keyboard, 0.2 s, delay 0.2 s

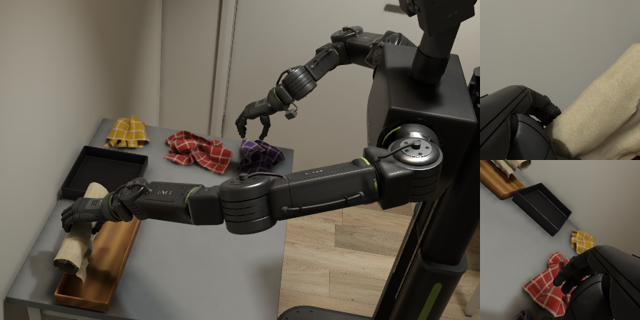R 135 959 1290, 0 100 0, -99 0 14, 36, tips 12 15 104, 18 64 105, 3 64 105, -11 64 102, -23 66 92. L -255 1015 964, -29 96 7, 94 29 -18, 41, tips 14 -12 105, 18 -66 105, 3 -65 105, -11 -63 102, -23 -62 92. Base. Camera 1111, 7 63 77, 99 -11 0

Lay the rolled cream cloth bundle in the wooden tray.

L> a1 f6 w1 x15
